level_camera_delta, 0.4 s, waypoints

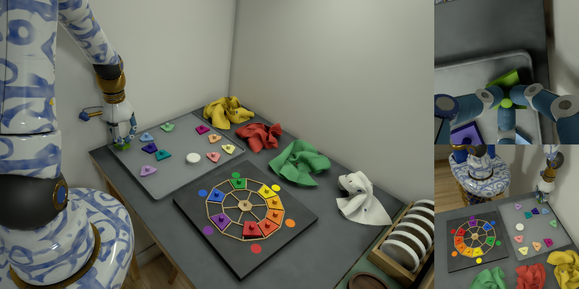R -264 579 725, 0 100 1, 0 -1 100, 8, tips 0 -12 146, 11 6 147, -10 6 146. Base. Camera 611, 4 62 78, 100 -6 0

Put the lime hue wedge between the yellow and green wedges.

R538460484500516500492t500506497i492496496m505497497 B500500500
